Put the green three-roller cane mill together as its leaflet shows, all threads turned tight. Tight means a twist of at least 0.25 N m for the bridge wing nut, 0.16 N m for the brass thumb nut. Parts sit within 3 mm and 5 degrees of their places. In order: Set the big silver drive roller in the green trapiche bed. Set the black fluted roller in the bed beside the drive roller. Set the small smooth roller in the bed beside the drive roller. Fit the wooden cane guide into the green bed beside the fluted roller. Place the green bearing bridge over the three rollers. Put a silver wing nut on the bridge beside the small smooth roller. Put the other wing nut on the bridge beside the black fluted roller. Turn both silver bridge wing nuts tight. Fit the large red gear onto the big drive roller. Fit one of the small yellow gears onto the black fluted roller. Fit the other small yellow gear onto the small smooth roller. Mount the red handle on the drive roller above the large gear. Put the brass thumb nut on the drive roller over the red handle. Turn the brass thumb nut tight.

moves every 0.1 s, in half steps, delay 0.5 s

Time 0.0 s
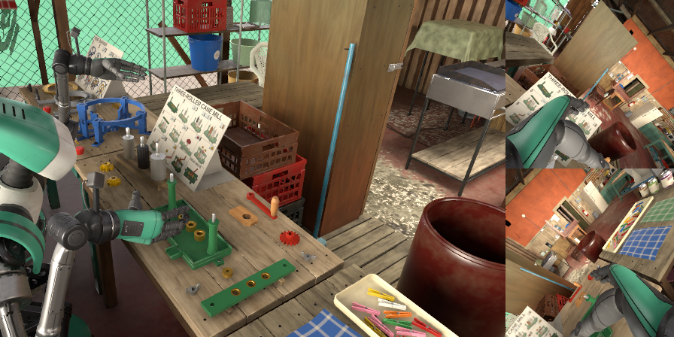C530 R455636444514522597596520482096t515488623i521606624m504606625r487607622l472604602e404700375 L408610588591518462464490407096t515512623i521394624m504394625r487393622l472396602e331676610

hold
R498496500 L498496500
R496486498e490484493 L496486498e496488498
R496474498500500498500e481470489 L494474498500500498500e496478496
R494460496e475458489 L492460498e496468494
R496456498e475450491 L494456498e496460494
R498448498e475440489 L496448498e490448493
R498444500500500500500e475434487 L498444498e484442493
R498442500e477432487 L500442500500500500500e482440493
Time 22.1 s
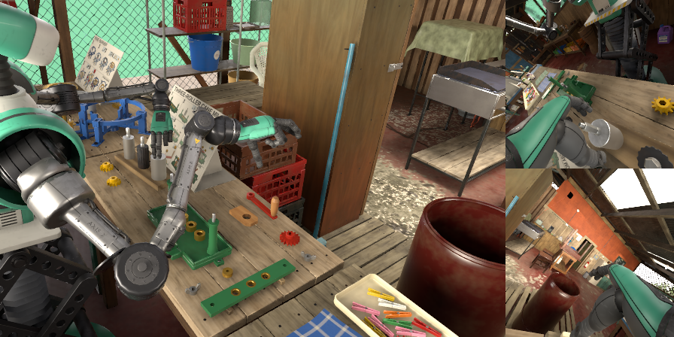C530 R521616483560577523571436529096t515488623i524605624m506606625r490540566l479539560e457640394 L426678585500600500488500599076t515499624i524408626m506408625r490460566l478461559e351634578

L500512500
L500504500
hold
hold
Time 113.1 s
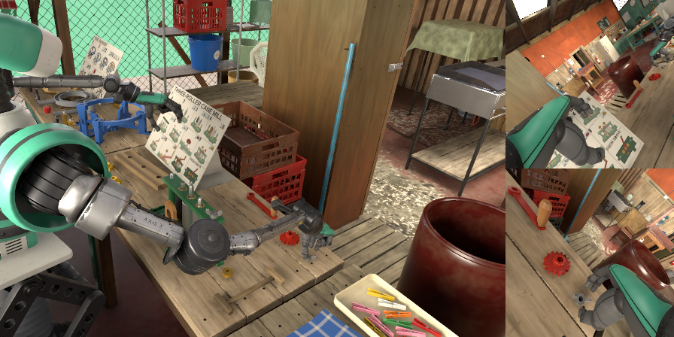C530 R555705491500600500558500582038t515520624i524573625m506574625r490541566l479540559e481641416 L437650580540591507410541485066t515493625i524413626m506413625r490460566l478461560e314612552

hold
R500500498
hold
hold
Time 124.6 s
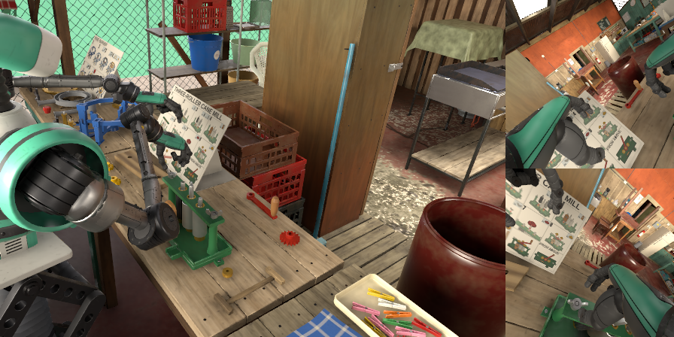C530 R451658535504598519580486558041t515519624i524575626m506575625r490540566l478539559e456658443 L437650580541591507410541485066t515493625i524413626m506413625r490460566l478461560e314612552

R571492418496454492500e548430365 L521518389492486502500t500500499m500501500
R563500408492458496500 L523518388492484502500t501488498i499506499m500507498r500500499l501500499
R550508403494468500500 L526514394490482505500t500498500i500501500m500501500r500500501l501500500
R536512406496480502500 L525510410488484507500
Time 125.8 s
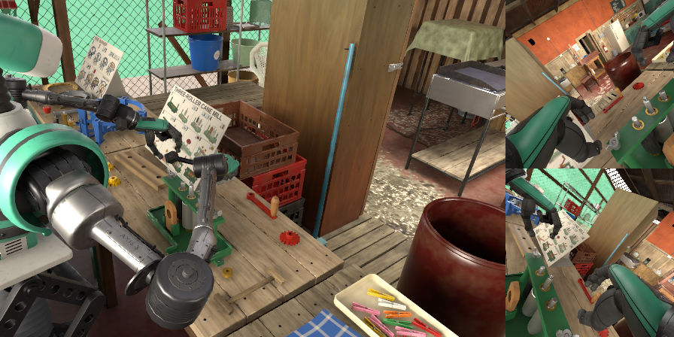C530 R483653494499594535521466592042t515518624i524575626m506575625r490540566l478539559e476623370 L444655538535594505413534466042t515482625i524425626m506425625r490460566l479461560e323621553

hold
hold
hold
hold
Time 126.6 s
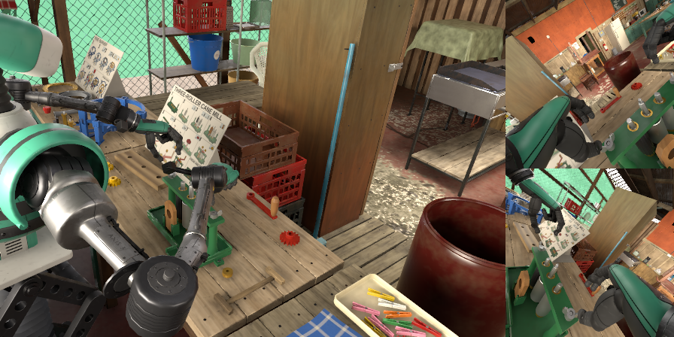C530 R483655487499594534522467592042t515518624i524575626m506575625r490540566l478539559e472622364 L445656536534594505413533465042t515482625i524425626m506425625r490460566l479461560e325621553

Lt543439463i502447478m499433482r493437552l490467543
Lt507434454i501462479m498447480r492402524l481425529
Lt490454466i501479483m498469479r495411491l483421503
R500500500 Lt486475480i500492493m499493494r500459485l489454490
Lt493494496i497504504m500504503r501490492
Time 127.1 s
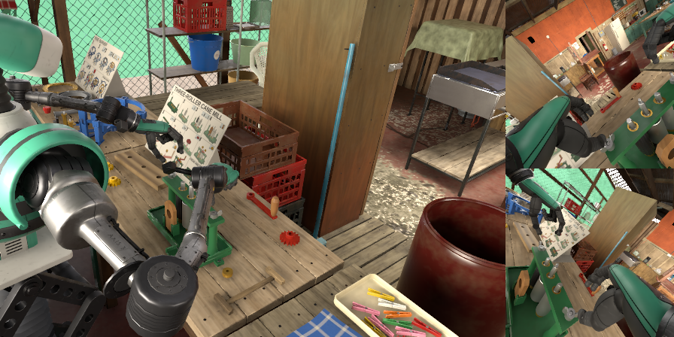C530 R483655487499594534522467592042t515518624i524575626m506575625r490540566l478539559e472623364 L445656536534594505413533465045t549463621i525400623m506407629r490461581l478463566e325621553

Lt497510508i492529521m499534518r501515510l500503502
Lt492526514i490562528m500582507r503559514l503529512
Lt482539511i494579518m501593473r506591486l512566498
Lt469546499i498564504m502567455r506579455l515571471
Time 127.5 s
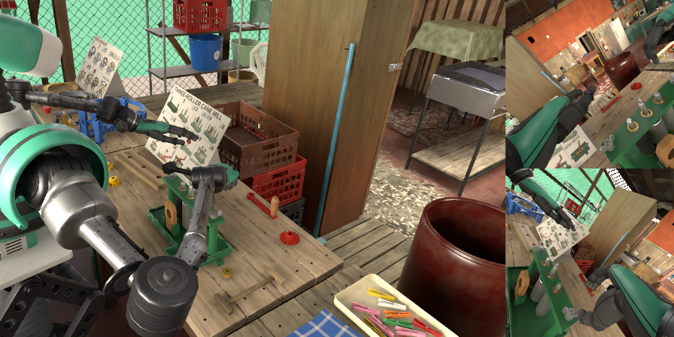C530 R483655487498594534522467592042t515518624i524575626m506575625r490540566l478539559e472623364 L445656536534594505413533465028t560399575i527360601m504351606r483362604l461384592e325621553

Lt475534494m502526463r505541451l510547457
Lt483522495i501512497
Lt494508497i500504499m500501496
Lt496503498m500501494r500499495l501500496
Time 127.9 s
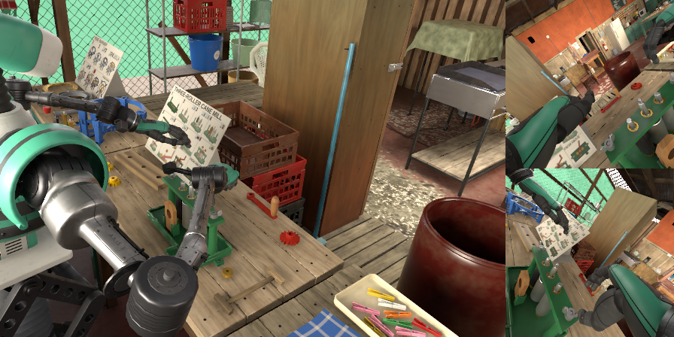C530 R483655487498594534522467592042t515518624i524575626m506575625r490540566l478539559e472623364 L445656536534594505413533465000t549419588i516415629m504430617r485420618l468415604e325621553

Rt509505501i500508500m500503501r500500501 Lt498502498i500503499
Rt537523495i501527497m500520503r500499512l501499503 Li500501500
Rt552544481i502547488m499543499r498515541l498504525
Rt544561463i502553478m498563485r493562552l490534544
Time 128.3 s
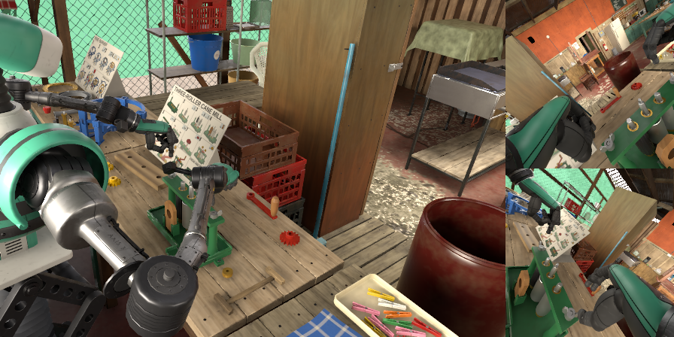C530 R483655487499594534522467592042t515518624i524575626m506575625r490540566l478539559e472623364 L445656536534594505413533465000t523454582i517450625m506456580r490461570l477462561e325621553

Rt508566454i501538479m498556476r493602520l485572532
Rt489547466i501522482m499530483r494589493l485576505
Rt493520483i500505495m499511491r499540486l487549486
Rt497504497i498495505m499500500r500508494
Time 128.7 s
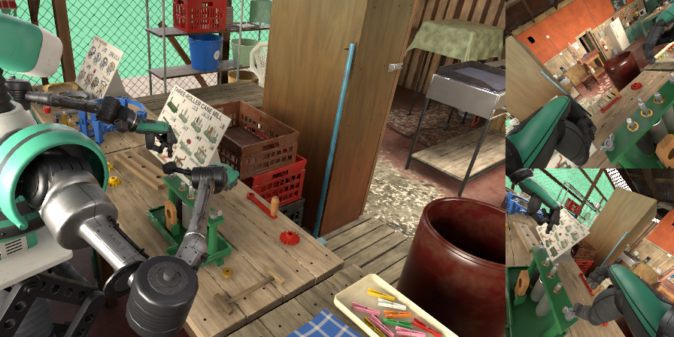C530 R483655487499594534522467592046t549537621i525601623m506595628r490539581l477537565e472623364 L445656536534594505413533465000t521456580i517452625m506457575r490459566l478462560e325621553

Rt500488508i492468522m499474514r501484510l498503497
Rt489475513i491436527m500421511r503441514l503470514
Rt477462510i493421517m502401474r506409485l512431503
Rt466456497i498437503m502426453r506421455l515425475
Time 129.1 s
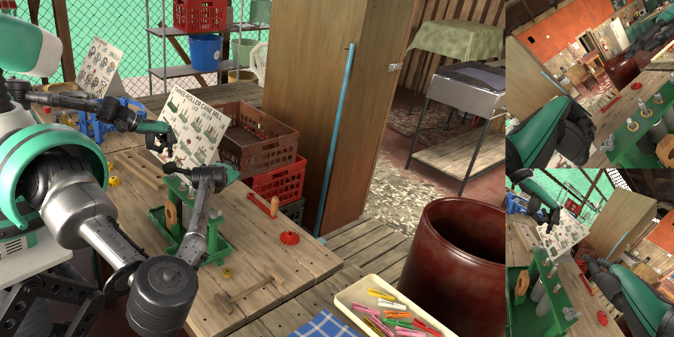C530 R483655487498594534522467592028t560601576i527640601m505648608r482639603l463615593e472622364 L445656536534594505413533465000t521456580i517452625m506457574r490459566l478462560e325621553

Rt473466494i500467496m502470457r504460449l510451457
Rt483482494i501488497
Rt493494497m500499495l504499487
Rt497498498m500500498r500500497l501500496
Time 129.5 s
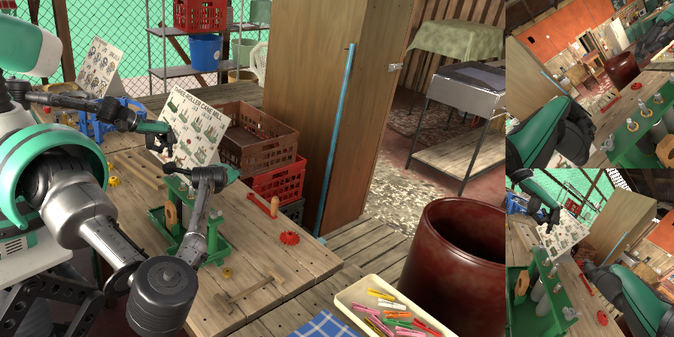C530 R483655487499594534522467592000t550579589i517583629m504573619r486580618l467588604e472623364 L445656536534594505413533465000t521456580i517452625m506457574r490459566l478462560e325621553

Rt498499499e494520502
Rt499499499e486546505
Rt499500499e481566511
Rt499500499e477574515
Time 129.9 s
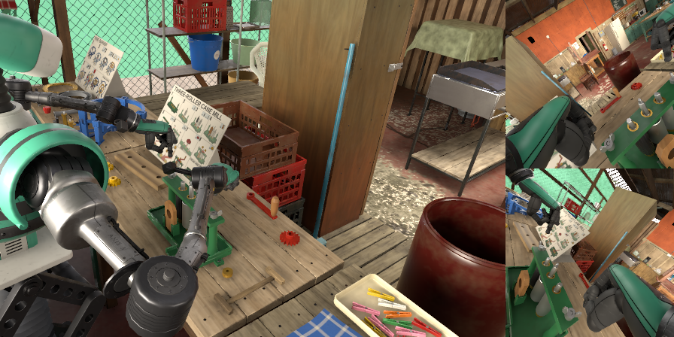C530 R483655487499594534522467592000t524546582i517550625m506543576r490540568l477538561e472623364 L445656536534594505413533465000t521456580i517452625m506457574r490459566l478462560e325621553

R498500500e473576522
Re469572524
Re477550519
hold
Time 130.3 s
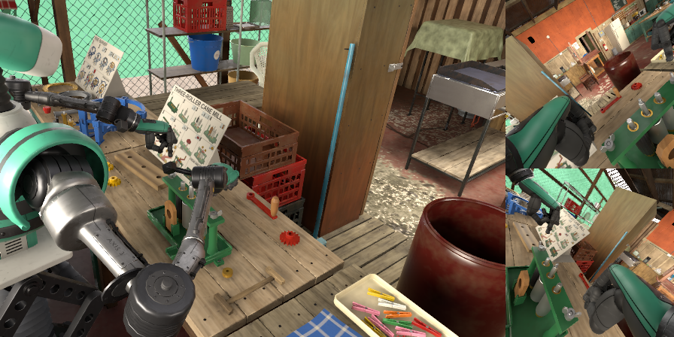C530 R483655487499594535522467592000t522544581i517547624m506543575r490540566l477538560e470630365 L445656536534594505413533465000t521456580i517452625m506457574r490459566l478462560e325621553

hold
R500500500
hold
L500500500
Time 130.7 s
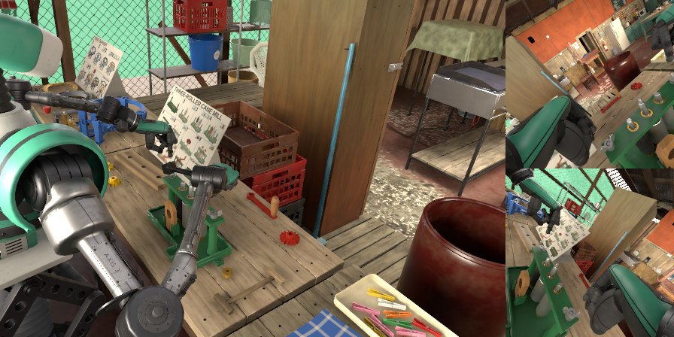C530 R483655487499594535522466592000t521544580i517547624m506543575r490540566l478538560e464644369 L445656536534594505413533465000t521456580i517452625m506457574r490459566l478462560e325621553

R504512506 L508512502
R509528513 L516528505
R513542521500498500500 L525544509
R513548523 L527550510
R511548517500500500500 L520548507
R504544508 L510544505500500500500
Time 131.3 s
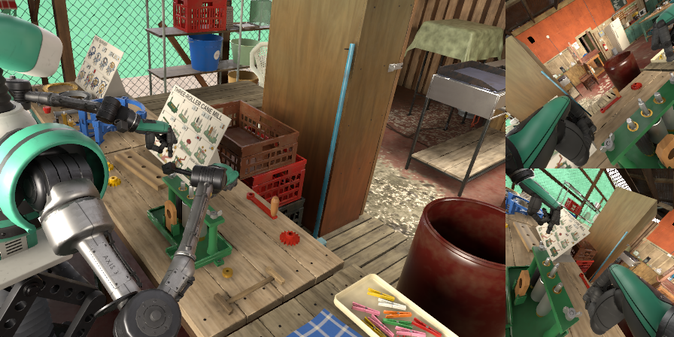C530 R483655487499594535522466592000t521544580i517547624m506543575r490540566l478538560e464645370 L445656537534594505413533465000t521456580i517452625m506457574r490459566l478462560e325622553

R500536502 L502536502
R498530500 L500530500
R506518492 L501518490
R513508483 L503508480
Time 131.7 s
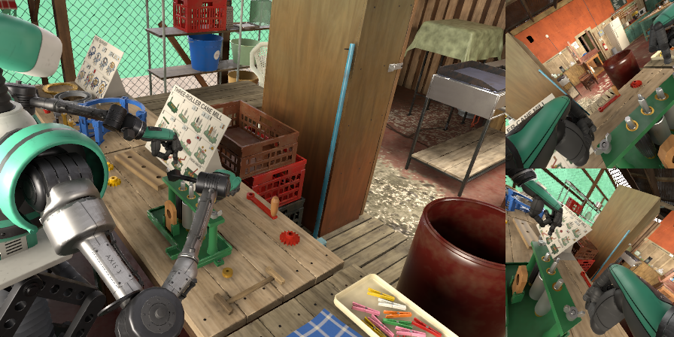C530 R486664491498594534521467592000t521544580i517547624m506543575r490540566l478538560e464647372 L450665538534594504412533465000t521456580i517452625m506457574r490459566l478462560e329627552

R514500471 L494500468
R506500460 L482500463e492500498
R485500457 L464498472
R466500462 L451498485
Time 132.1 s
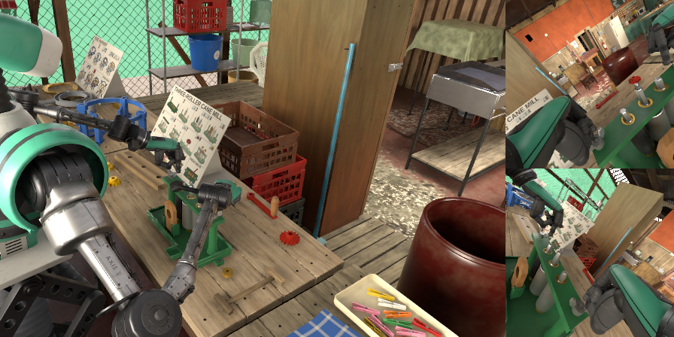C530 R486671492498594534521467592000t521544580i517547624m506543575r490540566l478538560e463649372 L451672538534594504412533465000t521456580i517452625m506457574r490459566l478462560e330630551

R451500483i500498499 L451500513
R445500511 L462500538
R460500538 L489500555i501504499
R485500557i500501500 L517500557i501503499
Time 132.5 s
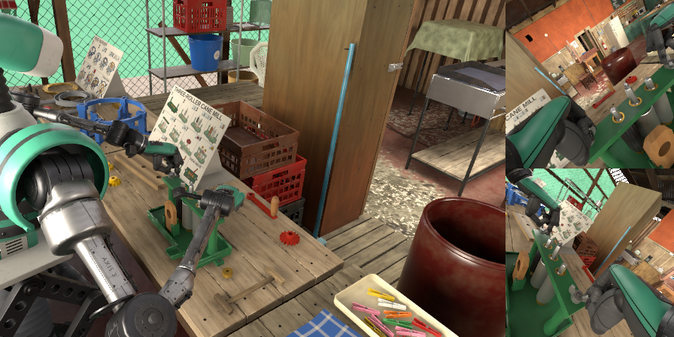C530 R488672485499594535521466592000t521544580i517549625m506543575r490540566l478538560e459646365 L448673532534594504413533465000t521456580i517449626m506457574r490459566l478462560e328630551

R517498553i499504502 L542500538i500501500
R542500536i499505502 L555500511
R554500505 L549500477i499496502
R551500477 L531500452e538512500
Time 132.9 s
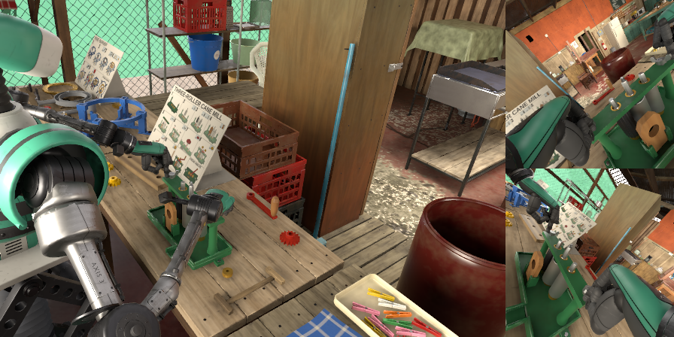C530 R479672483499594535522467592000t521544580i518545623m506543575r490540566l478538560e457648365 L440673535534594504412533465000t521456580i517452625m506457574r490459566l478462560e320628550

R531500454i499503501 L501500444i499497501
R505500444e473484454 L473500450i499498501
R473500454 L452500473
R450500473 L446500499
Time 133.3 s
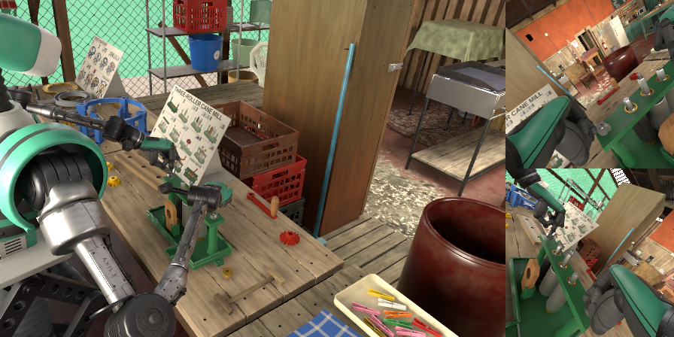C530 R483672492498594534521467592000t521544580i518546624m506543575r490540566l478538560e463649372 L448673541534594504412533465000t521456580i518456623m506457574r490459566l478462560e328629551

R446500503 L458500531i500503499
R446502533i501496499 L479500551i500503499
R475500552 L507500556
R503498558 L535500546
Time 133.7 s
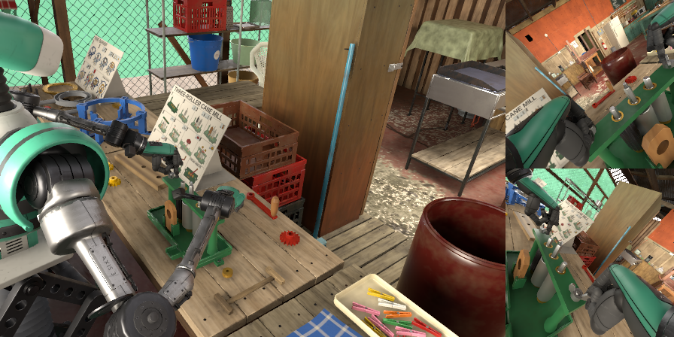C530 R486672483499594535522466592000t521544580i516552626m506543575r490540566l478538560e458645364 L446673531534594504413533465000t521456580i517449626m506457574r490459566l478462560e326630551

R535500542 L551500517i500499500e547502507
R553500519 L553500489e552508505
R553502485i499504501 L538500462e540514502
R542500459 L513500445i499495502e522516497
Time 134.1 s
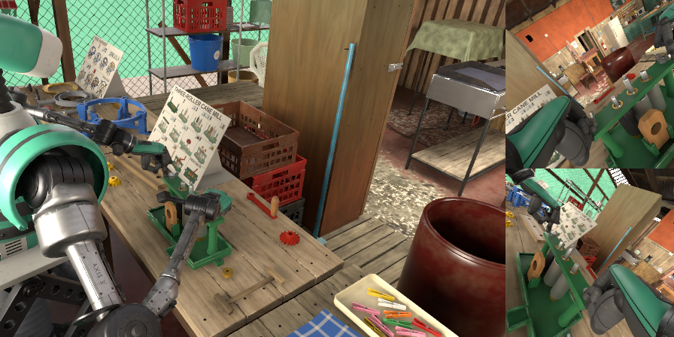C530 R478672485499594535522467592000t521544580i517547624m506543575r490540566l478538560e458649367 L441673537534594504412533465000t521456580i518455624m506457574r490459566l478462560e320628551

R513500445 L483498447i499494502
R485500445i499503501 L457498458i499497501
R458502464 L447500489
R443500491 L449500521
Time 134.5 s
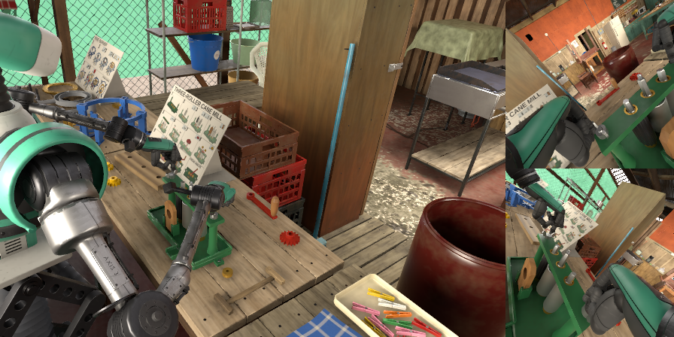C530 R485672492498594534521467592000t521544580i518546624m506543575r490540566l478538560e463648372 L449673540534594504412533465000t521457580i518456623m506457574r490459566l478462560e329629551

R449500523i500498499 L471500546i500503499
R465500548 L497502558i500503499
R495500556i500499500 L527500550
R525502551i499503501 L548500529
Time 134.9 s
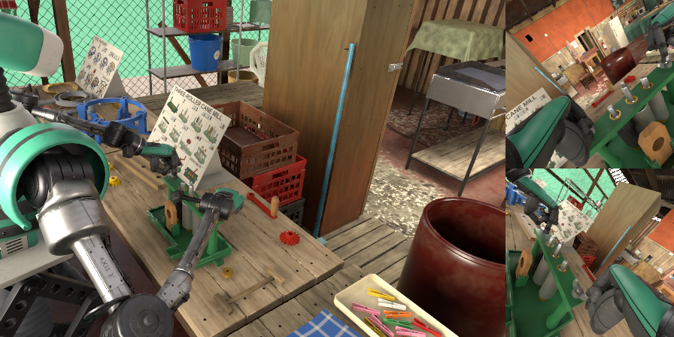C530 R485672482499594535522466592000t521544580i517551626m506543575r490540566l478538560e457645363 L444673531534594504413533465000t521456580i517449626m506457574r490459566l478462560e325630550

R548502525 L554500497i499498501e551506507
R556500497 L546500469
R544500467 L519500451i499496501
R523500449i499503501e485478459 L493498442i499496501
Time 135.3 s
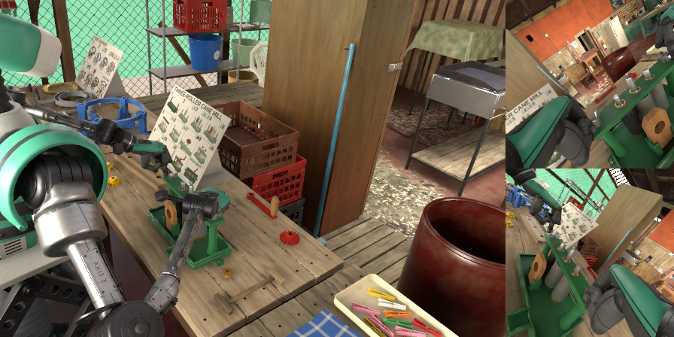C530 R478672487499594535521467592000t521544580i518546624m506543575r490540566l478538560e459648368 L441673539534594504412533465000t521456580i518455624m506457574r490459566l478462560e322628551

R493500446i499502501e469486454 L465498456
R465500456e464496460 L447500479i500503499
R449498483i500497499e473506480 L449500513i501506498
R443500511i501495499e488518505 L460502538i501505499
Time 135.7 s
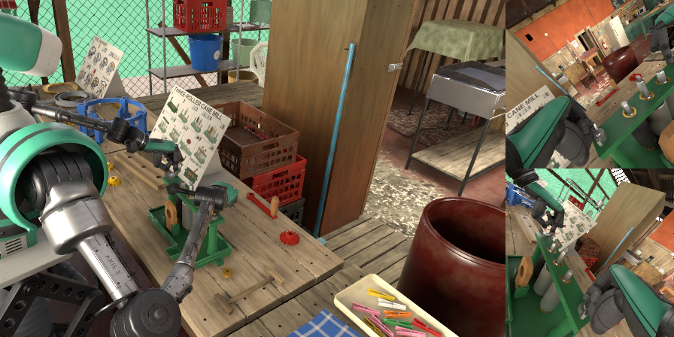C530 R487672490498594534521467592000t521544580i517550625m506543575r490540566l478538560e463646370 L450674537534594504412533465000t521456580i517452624m506457574r490459566l478462560e330630551

R452500541i501494498e510522529 L485500557
R479500557e523524549 L513500555i500501500
R515500553i500499500 L540500538
R542502538i499502501 L557500511i499497501
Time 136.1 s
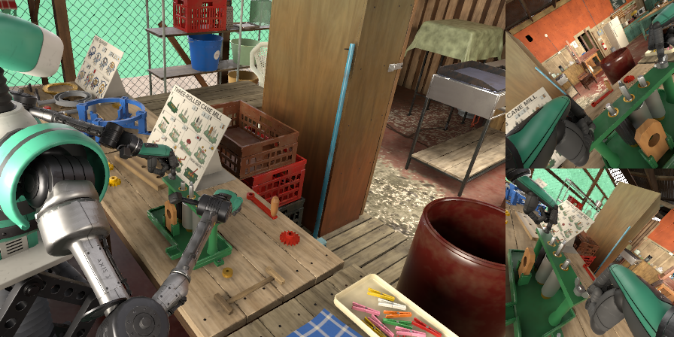C530 R485672481499594535522466592000t521544580i516555626m506543575r490540566l478538560e457645362 L444673531534594504413533465000t521456580i516447626m506457574r490459566l478462560e323630550

R551502511i499504501 L549500485
R541500489 L530500468i499495502
R527498478 L510500465i499496501
R517498475i499502501 L500498468i499497501
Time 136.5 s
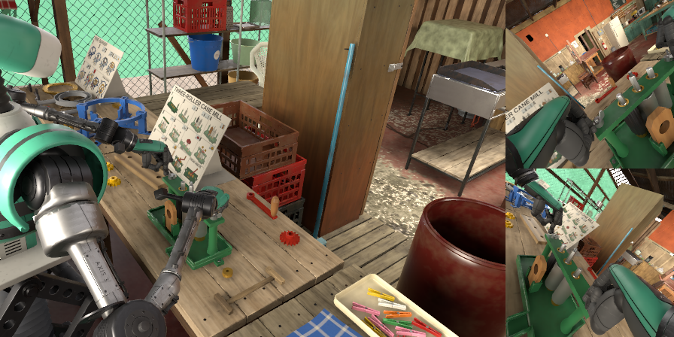C530 R478672489499594534521467592000t521544580i518544623m506543575r490540566l478538560e460649370 L443674541534594504413533465000t521456580i518456623m506457574r490459566l478462560e323628551

R509500475i499503501 L494500470
R504500474i499503501 L490500473
R500502472 L484500475
R494500470i500497499 L481500477i500502499e486496501
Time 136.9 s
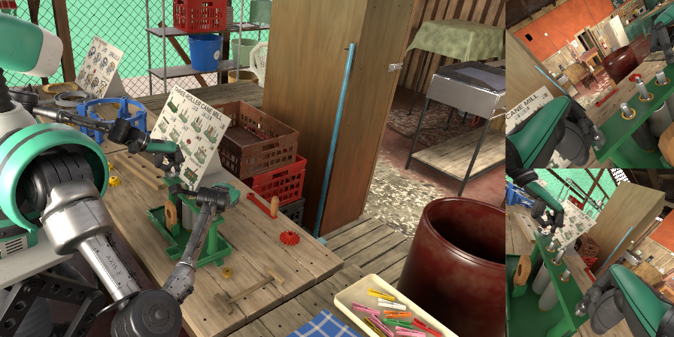C530 R487673491498594534521467592000t521544580i517546624m506543575r490540566l478538560e463647371 L451674537534594505413533465000t521456580i517452625m506457574r490459566l478462560e330630551

R490500471 L478500475i501508498
R490500473i502490497 L477500477i502512497
R490500475i502486496 L477500477
R489500477i503482495 L479500477i503519495
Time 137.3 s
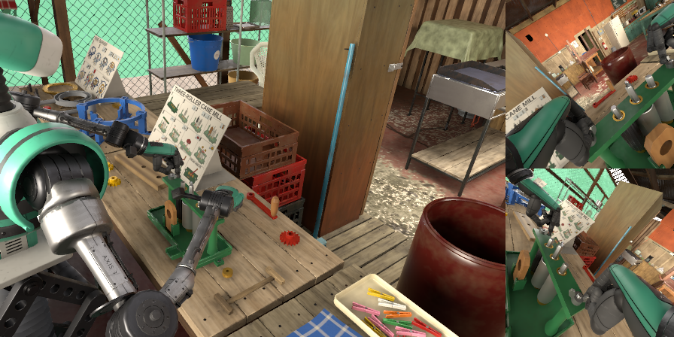C530 R488673487499594535521467592000t521544580i516553626m506543575r490540566l478538560e461645367 L449674534534594505413533464000t521456580i516445626m506457574r490459566l478462560e329631551

R489500477i503478494 L479500477i503522494
R489498479i504475493 L479500479i504526493
R489498481i504473493 Li505529492
Ri505471492 Li505531491
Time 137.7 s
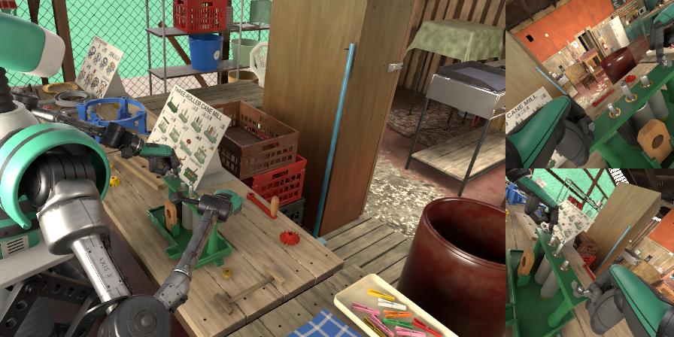C530 R487673483499594535521467592000t521544580i515563628m506543575r490540566l478538560e459644363 L447674532534594505413533464000t521456580i515437628m506457574r490459566l478462560e327631551

Ri505469491 Li505533490
Ri505467490 Li505535489
Ri503465488 Li506536488
Ri502465488 Li505537487
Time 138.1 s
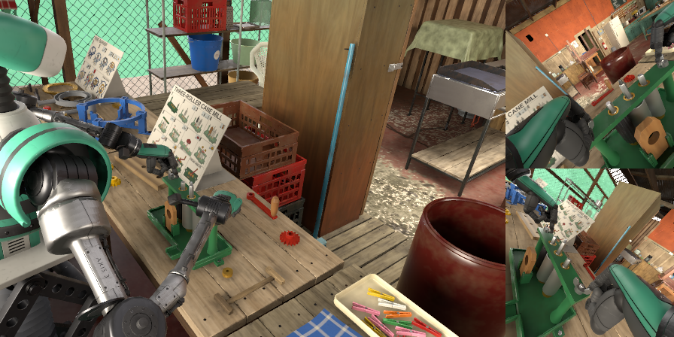C530 R486673482499594534522467592000t521544580i514566628m506543575r490540566l478538560e457644362 L445674532534594505413533464000t521456580i514433628m506457574r490459566l478462560e326631551

Ri503464487
R489500489 L485502483i507538486
R496502498 L495502490
R500502506i506468488 L506502496
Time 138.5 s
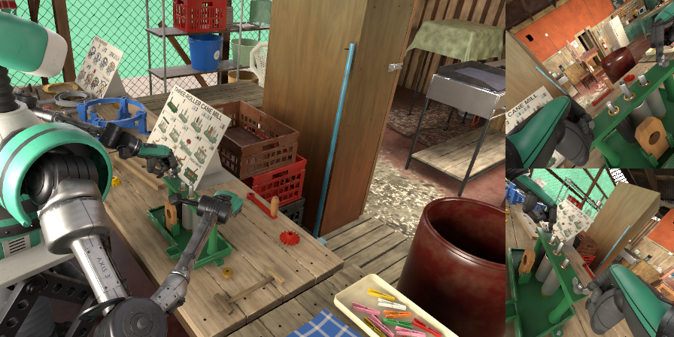C530 R487673482499594535522467592000t521544580i519565629m506543575r490540566l478538560e458644362 L446674532534594505413533464000t521456580i515436628m506457574r490459566l478462560e326631551

R503502510i506472488 L510500497i507533485
R503500510i505476489 L510500497i506528487
R505498510 L510498497
R502482506i504483491 L506482496
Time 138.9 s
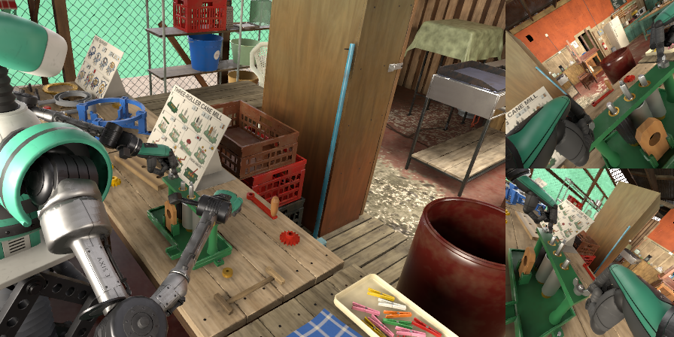C530 R487673483499594534522467592000t521544580i516558627m506543575r490540566l478538560e459644364 L447674532534594504413533464000t521456580i515439628m506457574r490459566l478462560e327631551

R500462500i503487493 L500462492i504517491
R498440498i503489494 L496440492i503515492e501470510
R496432496i502490495 L494430494i503514492e501464510
R496438498i499502501 L496440498i500499501e500470508
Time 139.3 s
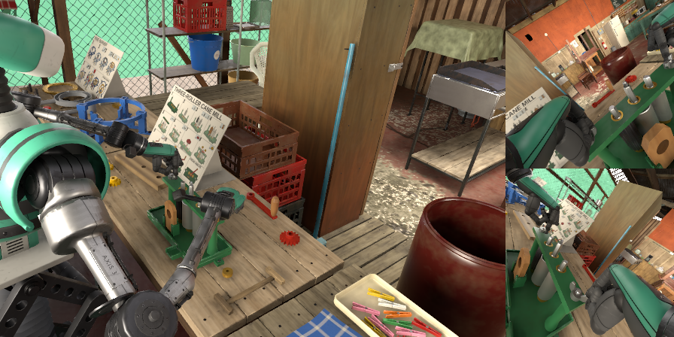C530 R489673487499594534522467592000t521544580i518542622m506543575r490540566l478538560e463645368 L450674534534594505413533464000t521456580i518457623m506457574r490459566l478462560e331631551

R500456502i498508503 L500458500i498492504
R500478502i499508503 L502478500i498491504
Ri499506502 Li499494502
R500498500i499505502 L500498500i500498501
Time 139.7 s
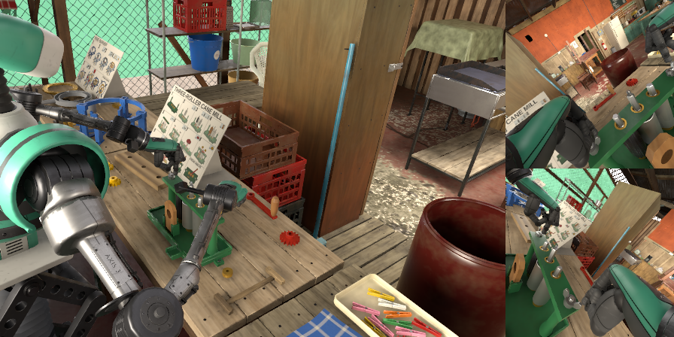C530 R489664488499594534521467592000t521542581i519536620m506543575r490540566l478538560e466642368 L451665533534594504413533465000t521458581i519462620m506457574r490459566l478462560e331626552

Ri500502501 Li500498501
hold
Ri500501500 Li499498501
hold
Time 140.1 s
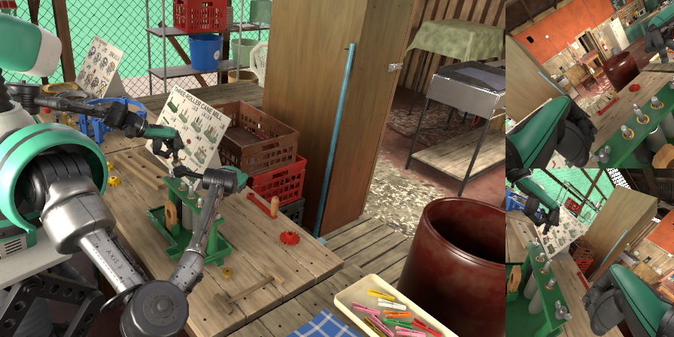C530 R489657488499594534521467592000t521543581i518544623m506543575r490540566l478538560e467640369 L451658533534594504412533465000t521457580i518455623m506457574r490459566l478462560e332624553

hold
Ri499500500 Lt500500501i500498501
Ri500498500 Lt499500511i499486503m500499507
Lt497513535i500469505m499490530
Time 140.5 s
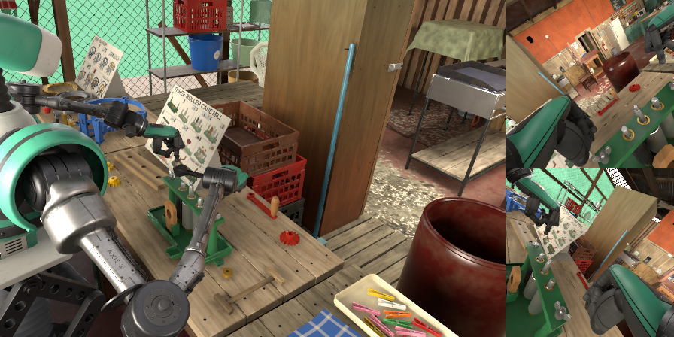C530 R489657488499594534521467592000t521544580i518547624m506543575r490540566l478538560e468640369 L451658533534594504412533465000t521456580i518454624m506457574r490459566l478462560e332624553

Ri500501500 Lt495540543i501456502m499462547
Ri500501501 Lt495551531i506454497m500441541l501499500
Lt497542511i505473496m501447521
Lt499523499i505485496m501469504
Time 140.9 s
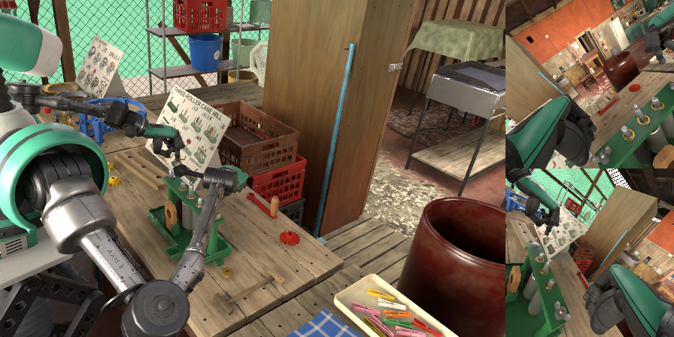C530 R489657488499594534521467592000t521544580i517548624m506543575r490540566l478538560e468640369 L451658534534594504412533465000t521456581i517451625m506457575r490459566l478462560e332624553

Lt500510498i503491497m501489500
Lt500505499
hold
Rt499500507i499507502m500500503
